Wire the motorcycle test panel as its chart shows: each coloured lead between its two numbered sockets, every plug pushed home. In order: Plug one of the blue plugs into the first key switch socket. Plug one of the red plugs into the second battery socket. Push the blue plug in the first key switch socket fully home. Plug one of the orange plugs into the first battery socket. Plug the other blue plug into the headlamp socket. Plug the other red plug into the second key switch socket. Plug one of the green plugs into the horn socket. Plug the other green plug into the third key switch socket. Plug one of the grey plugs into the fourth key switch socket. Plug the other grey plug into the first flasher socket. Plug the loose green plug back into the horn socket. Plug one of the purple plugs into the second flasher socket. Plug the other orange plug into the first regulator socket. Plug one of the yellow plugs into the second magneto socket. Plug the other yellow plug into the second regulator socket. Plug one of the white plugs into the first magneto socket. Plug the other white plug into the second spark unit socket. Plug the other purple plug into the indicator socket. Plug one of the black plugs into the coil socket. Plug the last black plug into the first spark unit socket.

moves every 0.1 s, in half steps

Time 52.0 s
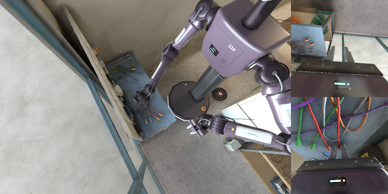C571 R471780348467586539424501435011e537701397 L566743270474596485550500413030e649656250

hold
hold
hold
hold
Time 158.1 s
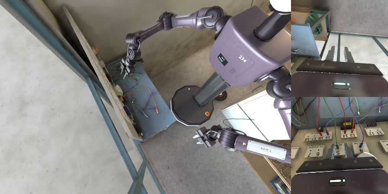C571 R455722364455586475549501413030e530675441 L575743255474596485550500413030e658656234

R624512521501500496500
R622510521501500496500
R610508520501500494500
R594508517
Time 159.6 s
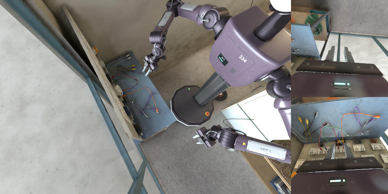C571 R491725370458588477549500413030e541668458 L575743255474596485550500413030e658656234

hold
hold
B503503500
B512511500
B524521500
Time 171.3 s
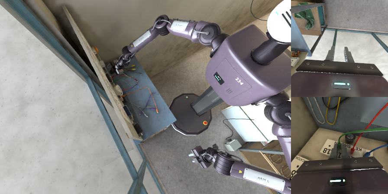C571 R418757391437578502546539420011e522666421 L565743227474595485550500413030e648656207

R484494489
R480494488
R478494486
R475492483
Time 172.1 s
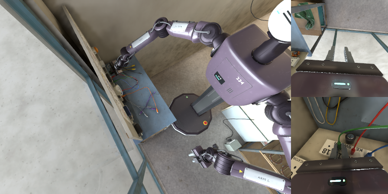C571 R416758391439579503547540421011e520668417 L565743227474595485550500413030e648656207

hold
R484486487498500500500
R484486487501498494500
R484486487500492502500
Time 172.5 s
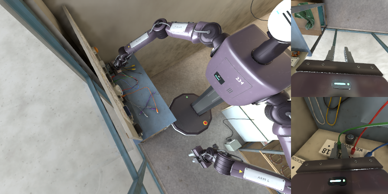C571 R416758391443582505549539422011e518668415 L565743227474596485550500413030e648656207

R484488487494486511500
R486490487488490518500
R486490487487496522500e509498516
R488490487488506520500
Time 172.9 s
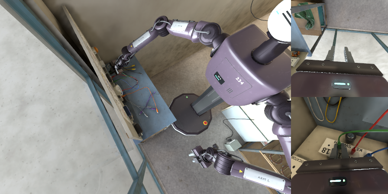C571 R416758391435576498549540423011e521667419 L565743227474596485550500413030e648656207

R489490485491512513500
R489490485495516505500
R491488486498516500500
R490488488501508494500
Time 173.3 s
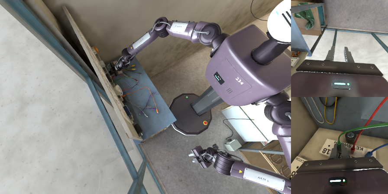C571 R416758390436577506540540417011e520668418 L565743227474596485550500413030e648656207

R490486488504500491500
R488486489504492491500
R488488489501488496500
R489490492496490507500
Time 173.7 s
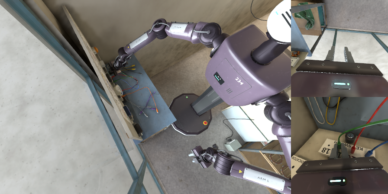C571 R415757390442581505547539421011e518668415 L565743227474596485550500413030e648656207

R490490490493496517500
R492490490493498515500
hold
R492490490
hold
R494490491
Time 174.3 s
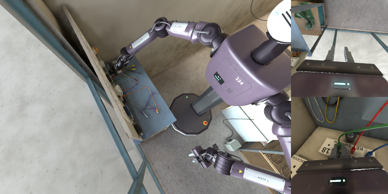C571 R415758390437578503546540421011e520668418 L565743227474596485550500413030e648656207

R499490496
R506490499
hold
R506492499498500502500
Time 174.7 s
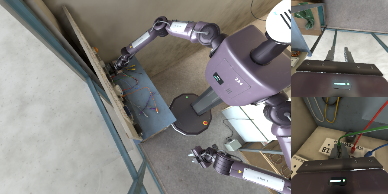C571 R415757390436577502546540420011e521667419 L565743227475596485550500413030e648656207

hold
hold
hold
hold
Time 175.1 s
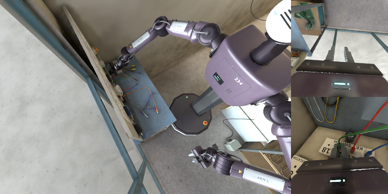C571 R416757390437577501546539420011e521667419 L565743227474596485550500413030e648656207

R521492508
R537492518
R543494521
R535500519
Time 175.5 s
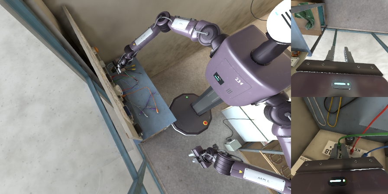C571 R421756393436577501545539420011e524664425 L565743227474596485550500413030e648656207

R518502510
hold
R502500498
hold
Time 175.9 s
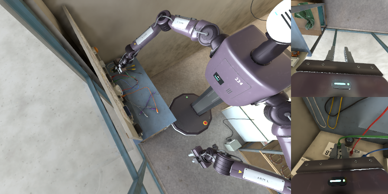C571 R423757394436577501546539420011e525663426 L565743227474596485550500413030e648656207

hold
hold
R504498503
R504498503
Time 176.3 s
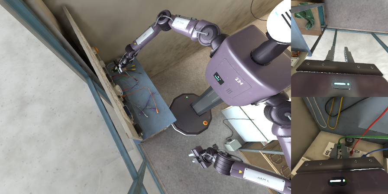C571 R424757395436577501546539420011e525663426 L565743227474596485550500413030e648656207

hold
hold
R495496495
R486496489
R480498486
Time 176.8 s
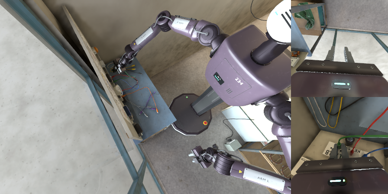C571 R422757394436577501546539420011e524664425 L565743227474596485550500413030e648656207

R480498486
R484496489
R489496492
R491496492
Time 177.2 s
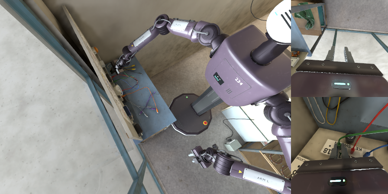C571 R418757391436577501546539420011e522666422 L565743227474596485550500413030e648656207

R491496492
R489498494
R491498492
R487492491
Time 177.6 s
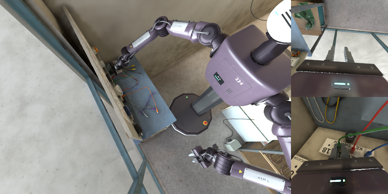C571 R416757391437578502546539420011e521667419 L565743227474596485550500413030e648656207

R487494491
R489494492
hold
hold
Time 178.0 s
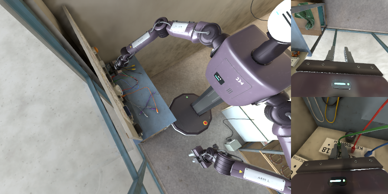C571 R416757390437578502546539420011e520668418 L565743227474596485550500413030e648656207

R491492492503500496500
R489490492506498491500
R489492494501492496500
R489494494495486507500
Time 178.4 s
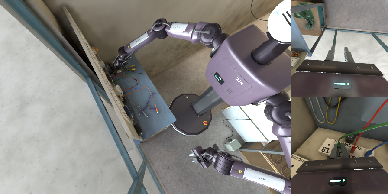C571 R415757390442581503550539423011e519668416 L565743227474596485550500413030e648656207

R489494494491490516500
R489496494488498520500
R489496492491506516500
R490496490494512511500
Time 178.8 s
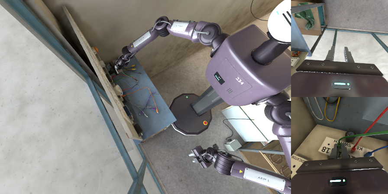C571 R415757390434575498548539422011e522668420 L565743227474595485550500413030e648656207

R492494490497516505500
R492494490500516498500e486500479
R492492490504510493500
R491490492504502489500
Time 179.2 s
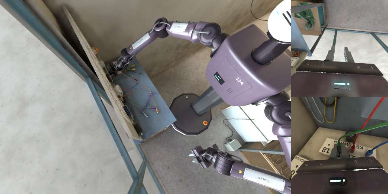C571 R415757390436576505540540418011e520668417 L565743227474596485550500413030e648656207

R491490492504492491500
R491490494503486495500
R493492495497490505500
R493494493491496515500
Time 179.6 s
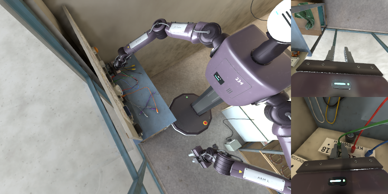C571 R415757390441580504548539421011e519667416 L565743227474596485550500413030e648656207

R493492493493498513500
R495492493
R495492493497500504500
hold
R497492495
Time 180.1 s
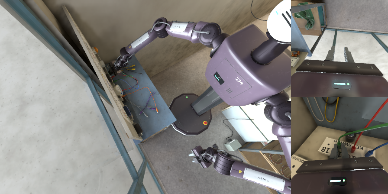C571 R415757390437578502546539420011e520668417 L565743227474596485550500413030e648656207

R502492498
R506492501
R508492502
hold
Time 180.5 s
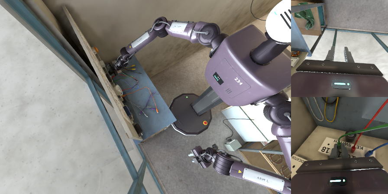C571 R415757390437578501546539420011e520667418 L565743227475596485550500413030e648656207

hold
R504492499500500502510
R504492499500500502509
R508492502
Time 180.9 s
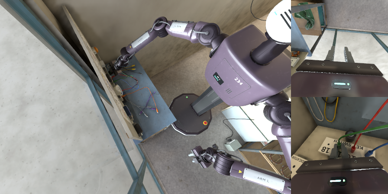C571 R415757390436577501546539420016e520667419 L565743227474596485550500413030e648656207

R512494502
hold
hold
R502500500500500500480
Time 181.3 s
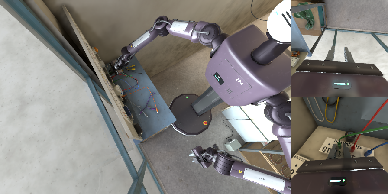C571 R416756390436577501546539420020e521667420 L565743227474596485550500413030e648656207

hold
hold
hold
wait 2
R500496500
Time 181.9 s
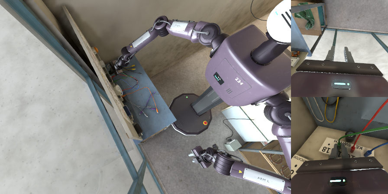C571 R416757390436577501546539420011e521667420 L565743227474596485550500413030e648656207

R496496497
R493496495
R489496494
R487496493
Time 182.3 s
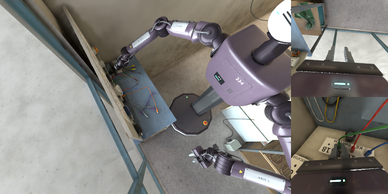C571 R416757390437578501546539420011e520667418 L565743227474595485550500413030e648656207

hold
hold
hold
R489494494503500496500
R487492493506498491500
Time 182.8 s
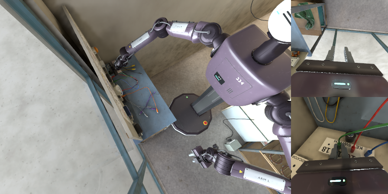C571 R415757390439579503547539421011e519668417 L565743227474595485550500413030e648656207

R487494493502492498500
R487494493494488509500
R487496493489490514500
R487496493488496518500
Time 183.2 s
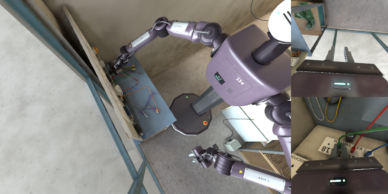C571 R415757390437578498551539423011e520667418 L565743227474595485550500413030e648656207

R487496491490506518500
R488496489493514513500
R488496489497516505500
R490494490500514498500
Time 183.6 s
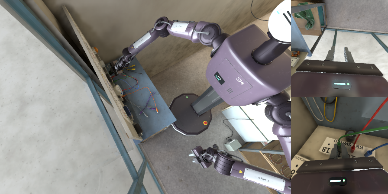C571 R415757390434575503542540418011e521668419 L565743227474596485550500413030e648656207

R490494490502510492500
R489492492504502489500
R487492493504492491500
R487492493501488496500
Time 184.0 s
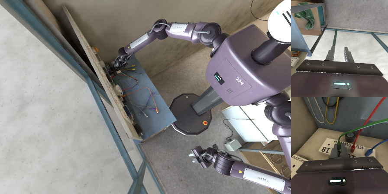C571 R415757390441581506545539420011e519668415 L565743227474596485550500413030e648656207

R489494494496492507500
R489494492493496515500
R489494492493498513500
hold
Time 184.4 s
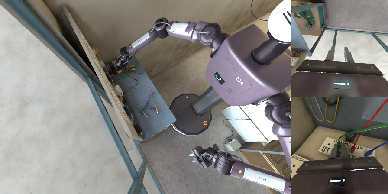C571 R415757390438578502546539421011e520668417 L565743227474595485550500413030e648656207

hold
R498494498
R506494501
hold
